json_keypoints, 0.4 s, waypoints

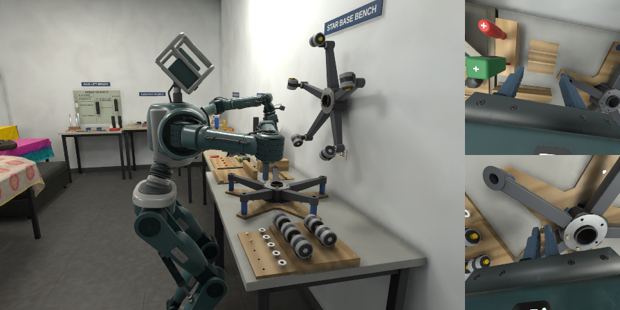R 382 -119 140, 0 0 -100, 12 99 0, 9. L 569 320 250, 27 -1 -96, -5 -100 0, 66. Base. Camera 53 -1190 500, 17 96 -23, 99 -17 0
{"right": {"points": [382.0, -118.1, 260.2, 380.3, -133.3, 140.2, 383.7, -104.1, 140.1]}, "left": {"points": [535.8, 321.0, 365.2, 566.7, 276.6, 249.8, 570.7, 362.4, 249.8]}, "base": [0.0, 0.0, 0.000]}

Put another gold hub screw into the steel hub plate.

{"right": {"points": [416.6, -32.5, 238.9, 417.4, -42.4, 118.9, 417.1, -22.4, 118.9]}, "left": {"points": [535.8, 321.3, 365.0, 566.6, 276.8, 249.6, 570.6, 362.6, 249.5]}}
